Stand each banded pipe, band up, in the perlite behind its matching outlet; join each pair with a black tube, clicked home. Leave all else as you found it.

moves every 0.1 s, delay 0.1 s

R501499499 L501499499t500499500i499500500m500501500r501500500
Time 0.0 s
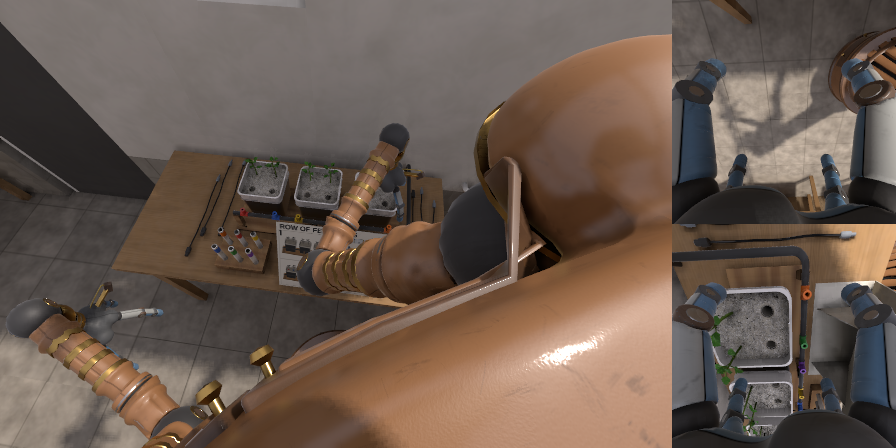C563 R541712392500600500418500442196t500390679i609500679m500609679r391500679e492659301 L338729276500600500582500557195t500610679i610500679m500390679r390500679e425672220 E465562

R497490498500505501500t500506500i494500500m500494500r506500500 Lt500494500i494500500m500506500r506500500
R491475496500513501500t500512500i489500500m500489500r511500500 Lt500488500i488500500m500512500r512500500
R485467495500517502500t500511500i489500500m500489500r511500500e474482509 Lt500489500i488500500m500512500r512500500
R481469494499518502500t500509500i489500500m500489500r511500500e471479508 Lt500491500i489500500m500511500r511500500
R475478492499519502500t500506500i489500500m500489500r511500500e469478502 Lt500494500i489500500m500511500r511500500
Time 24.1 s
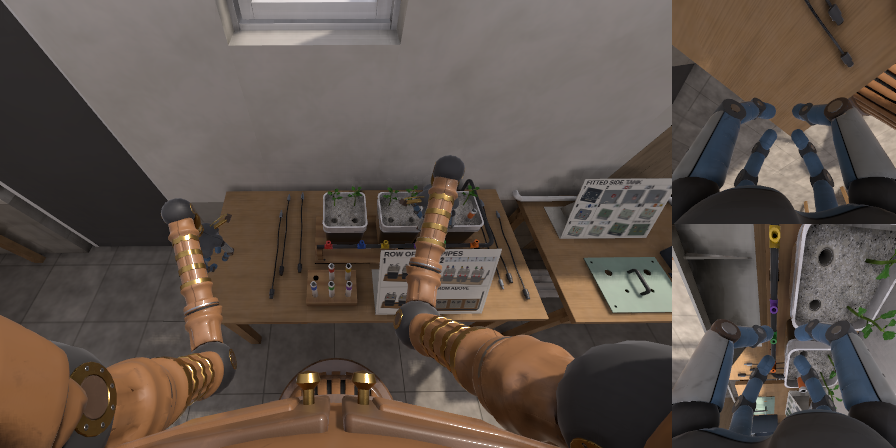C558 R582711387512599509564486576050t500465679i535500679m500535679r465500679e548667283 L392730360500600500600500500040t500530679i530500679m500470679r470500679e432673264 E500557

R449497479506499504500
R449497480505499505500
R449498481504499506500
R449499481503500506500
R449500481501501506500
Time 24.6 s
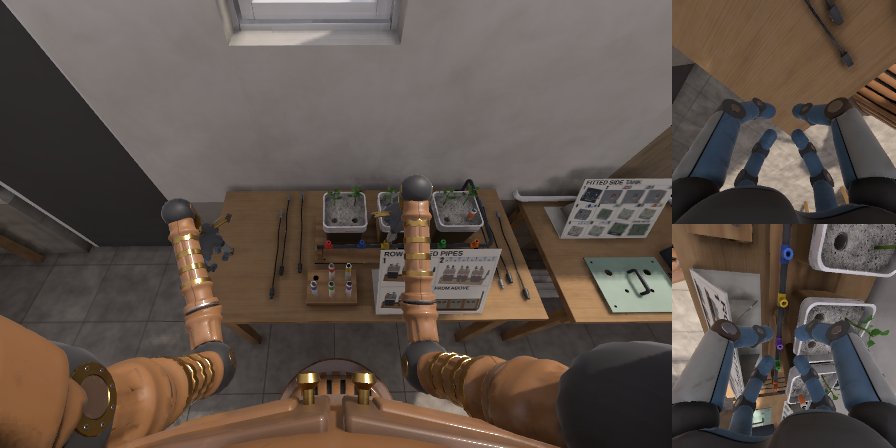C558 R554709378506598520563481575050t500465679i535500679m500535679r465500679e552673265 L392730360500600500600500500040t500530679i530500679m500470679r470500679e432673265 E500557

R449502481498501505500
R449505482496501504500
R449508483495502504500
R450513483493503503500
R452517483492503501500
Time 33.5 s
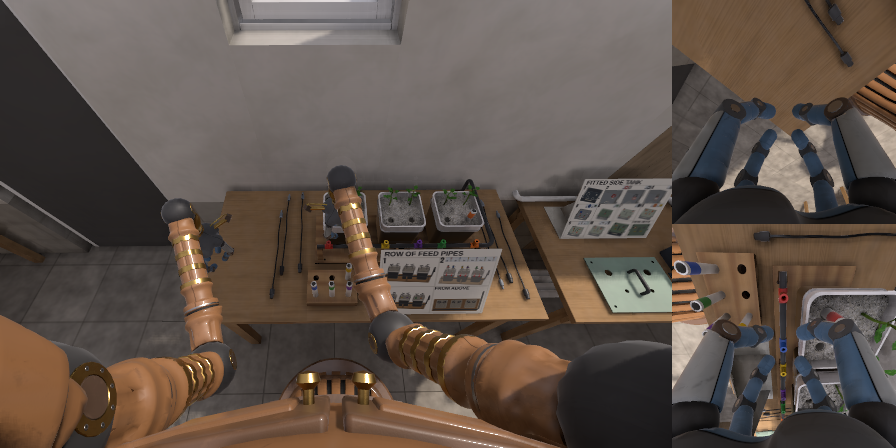C558 R507717380502600506569494572051t500466679i537500678m500537678r466500679e533666280 L392730360500600500600500500040t500530679i530500679m500470679r470500679e432673264 E500557

R515517450497500502500i498500501
R513521459495501501500
R509524470495501501500
R505522483496501501500
R503516492
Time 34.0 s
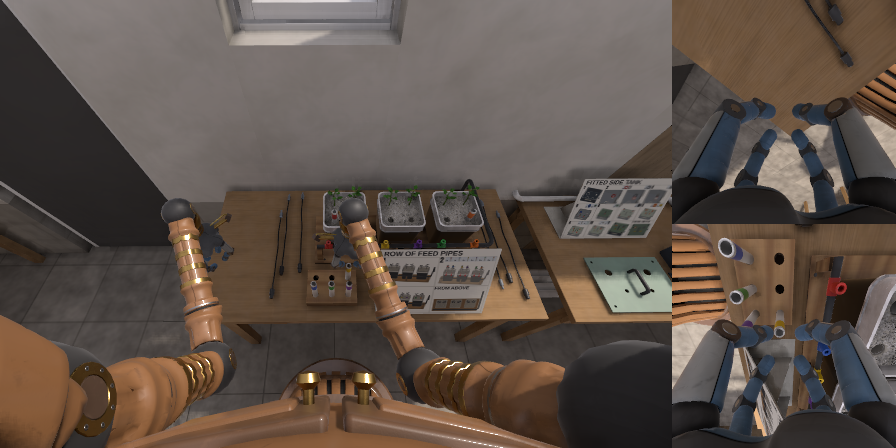C558 R513728359500600501570499572050t500466679i535500679m500535679r466500679e548674262 L392730360500600500600500500040t500530679i530500679m500470679r470500679e432673265 E500557

R501507497
R501502498
hold
hold
R502507499t500503500i497500500m500497500r502500500
R502515499t500509500i491500500m500491500r508500500
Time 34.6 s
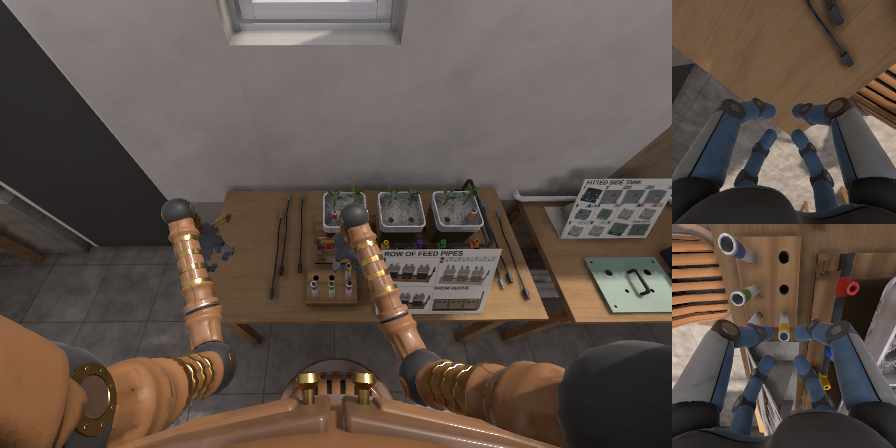C558 R513731357500600500570500571050t500466679i535500679m500535679r466500679e550674261 L392730360500600500600500500040t500530679i530500679m500470679r470500679e432673265 E500557

R501519499t500512500i487500500m500487500r512500500
R501519499501500499500t500513500i487500500m500487500r512500500
R501519499t500513500i487500500m500486500r512500500
R501517499t500504498i494500497m500494497r505500498
R501512499t500512493i481500489m500481489r518500490
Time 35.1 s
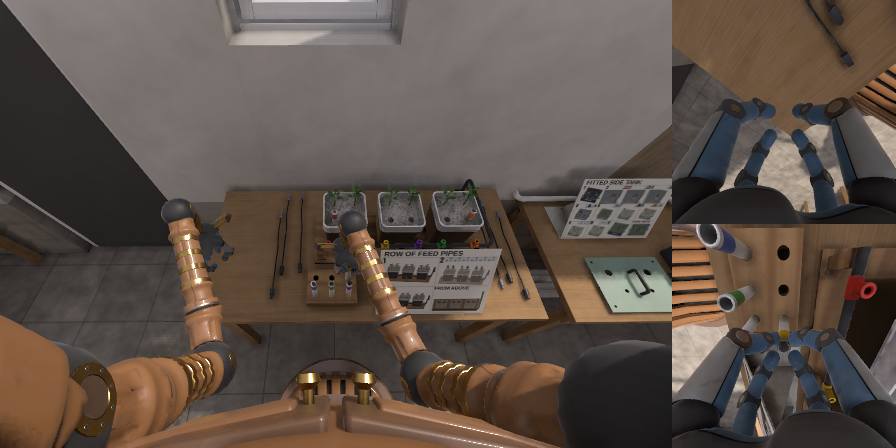C558 R513741357501600500570499571020t500481679i521500680m500521680r478500679e550674260 L392730360500600500600500500040t500530679i530500679m500470679r470500679e432673264 E500557

R502508499t500521486i471500480m500469478r529500480
R502504498t500527482i464500474m500463473r536500474
Rm500463473
R501502499
R501501499
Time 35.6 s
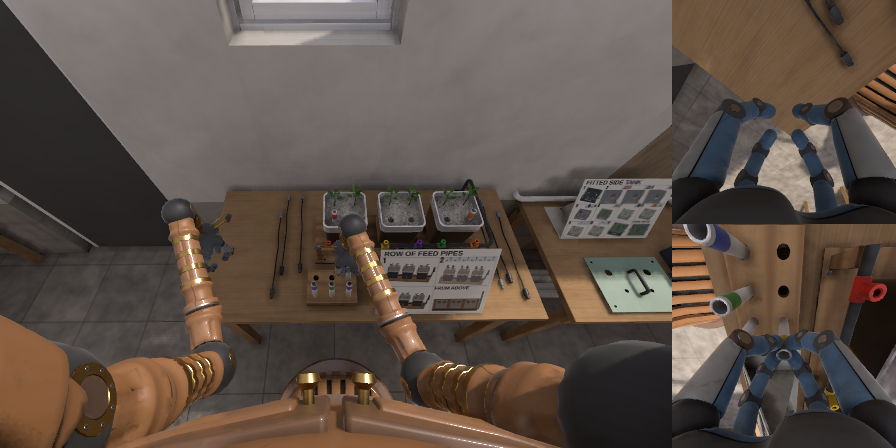C558 R513744358501600501570499571014t500484677i516500677m500517677r483500677e550674260 L392730360500600500600500500040t500530679i530500679m500470679r470500679e432673265 E500557

hold
R502499499
R502496499
R502490499
R501479499
R502470501500500501500
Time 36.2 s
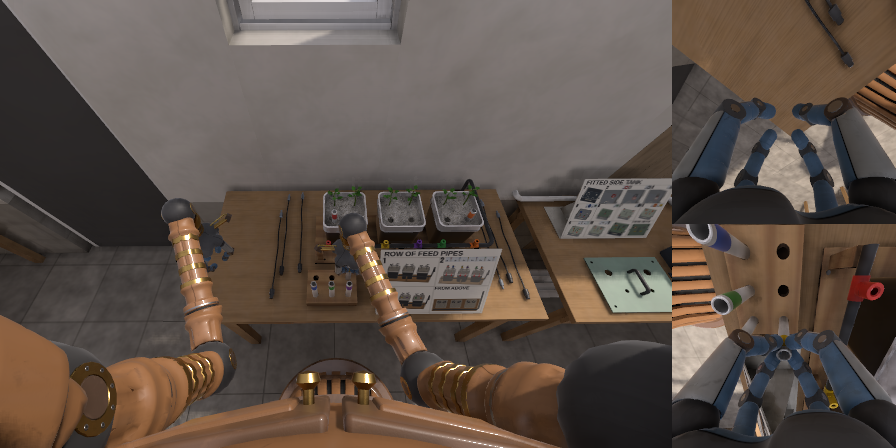C558 R513743358501600500570499571014t500484677i516500677m500517677r483500677e550674260 L392730360500600500600500500040t500530679i530500679m500470679r470500679e432673264 E500557

R507463508498501503500
R512459514496502505500
R516456519493503510500
R518457521492503514500e482490532
R514468516495502511500
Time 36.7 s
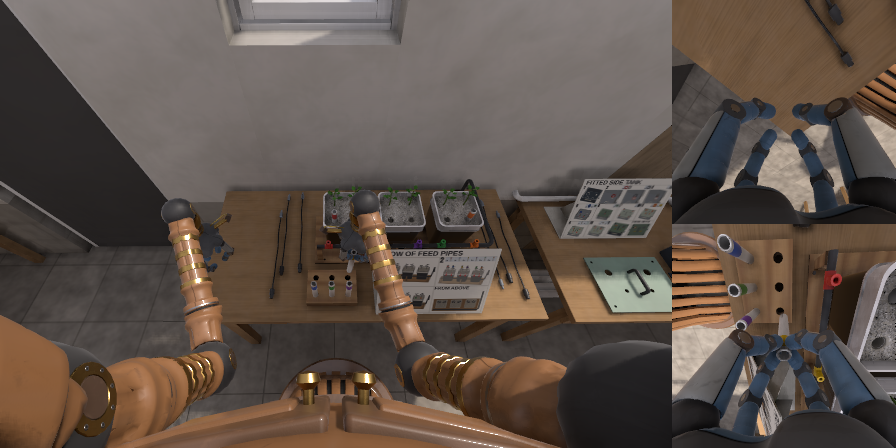C558 R517723363492600496572509569014t500484677i516500677m500517677r483500677e547672267 L392730360500600500600500500040t500530679i530500679m500470679r470500679e432673265 E500557

R509482508499501507500
R507488504501501505500
R506488504501501504500
R505487505500501504500
R506488505500501504500
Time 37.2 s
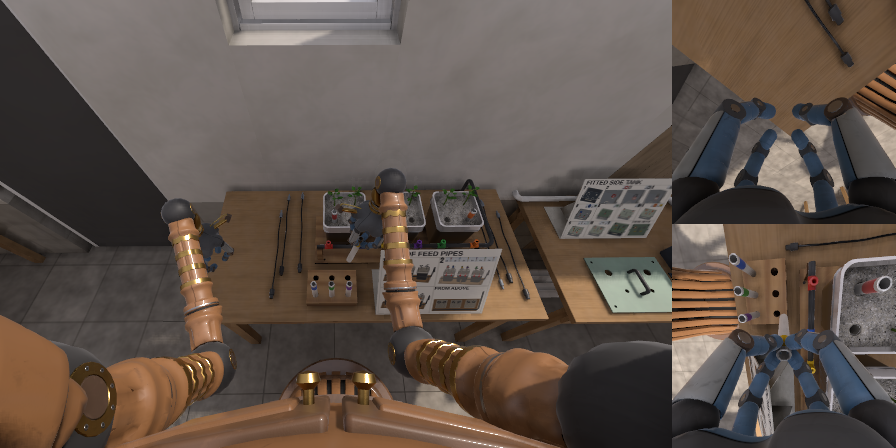C558 R521711369477597493571522567014t500484677i516500677m500517677r483500677e544670273 L392730360500600500600500500040t500530679i530500679m500470679r470500679e432673264 E500557

R506488506501501505500e507499508
R507486506502501505500e516500507
R513474511507501506500e517500505
R519462517513501505500t500526482i466499476r535499475
R525462521516500500500
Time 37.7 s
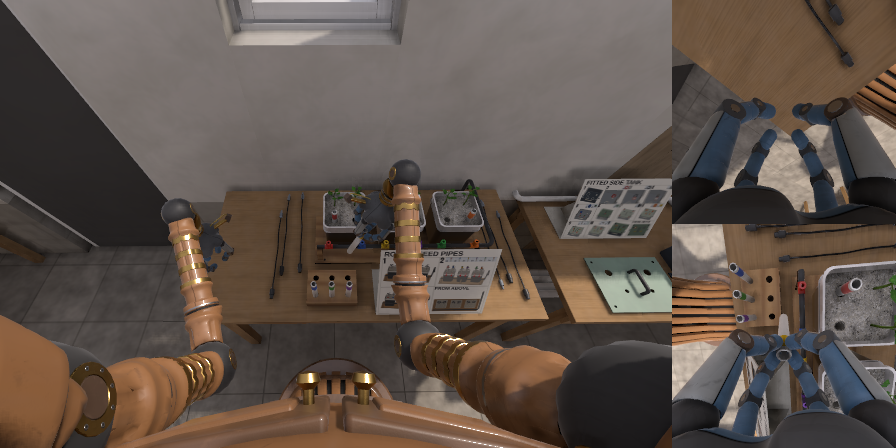C558 R525703373468595498570525567014t500484677i516500677m500517677r483500677e549670276 L392730360500600500600500500040t500530679i530500679m500470679r470500679e432673264 E500557

R530472521515499494500
R537486522509498488500
R542496522502498484500
R540502526495499483500
R535505532491501484500e487478547
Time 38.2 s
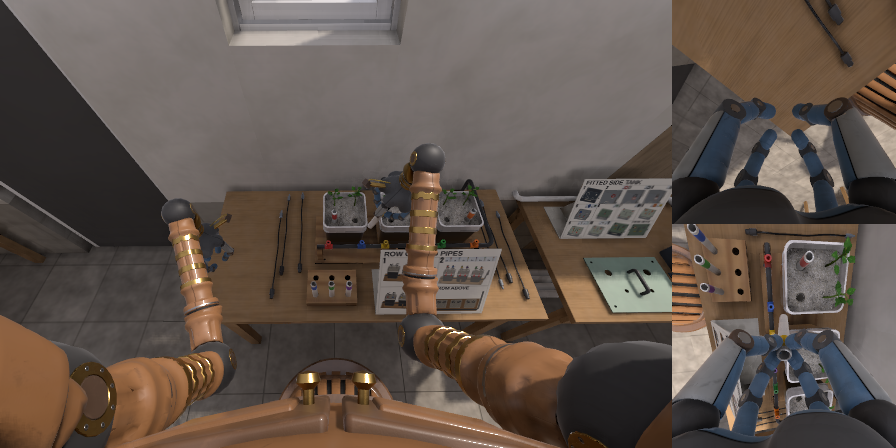C558 R543691386481597516570502572014t500484677i516500677m500517677r483500677e550668282 L392730360500600500600500500040t500530679i530500679m500470679r470500679e432673265 E500557

R526507537489501488500e484472552
R517508537490501491500e489471549
R511511528e496480532
R506514516499500498500
R502512506
